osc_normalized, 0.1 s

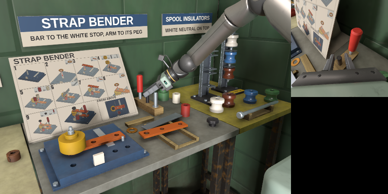R 734 116 79, 52 61 -60, 77 -64 0, 32. Camera -101 646 404, 80 -50 -33, -54 -84 -2

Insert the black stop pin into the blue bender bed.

[0.000, 0.000, -0.005, 0.000, 0.000, 0.000, 0.41]
